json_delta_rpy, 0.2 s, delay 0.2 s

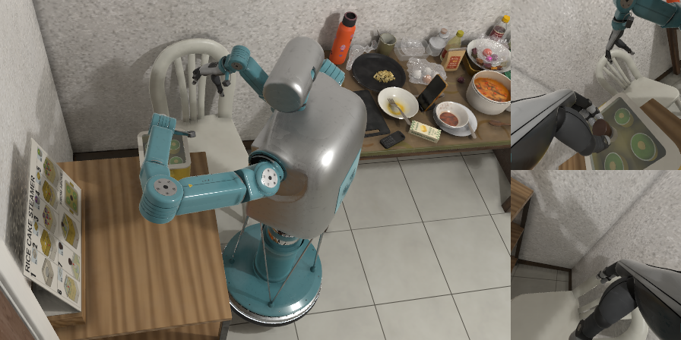R 480 -200 133, 0 0 -100, 100 0 0, 96, tips 15 -12 123, 21 106 124, 4 106 125. L 436 165 236, -1 0 -100, -69 73 1, 27, tips 16 -25 124, 24 -68 126, 7 -67 125. Base. Camera -186 1049 1624, 18 -55 -81, -88 -46 12

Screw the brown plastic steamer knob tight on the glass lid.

{"left": {"position": {"x": -0.4, "y": -0.1, "z": 0.0}, "rotation": {"roll": -0.1, "pitch": 0.1, "yaw": -19.7}, "grip": 0.13}}
